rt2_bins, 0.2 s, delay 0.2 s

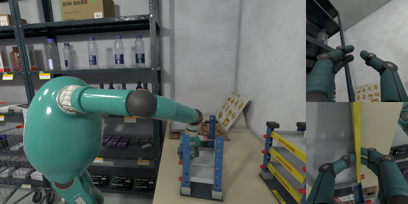R 477 -381 86, 1 23 -97, -78 61 14, 2, tips 0 -9 143, 12 10 145, -12 11 145. L 287 251 319, 50 -26 83, -5 -96 -27, 12, tips 0 15 145, 12 -14 147, -12 -14 146. Base. Camera 13 -1000 539, 41 89 -21, 90 -43 -3

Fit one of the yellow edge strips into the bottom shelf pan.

0 128 128 133 128 128 128 252 128 118 132 128 137 131 128 137 131 128 128 128 128 128 128 230 128 128 128 128 128 128 128 128 128 128 128 128
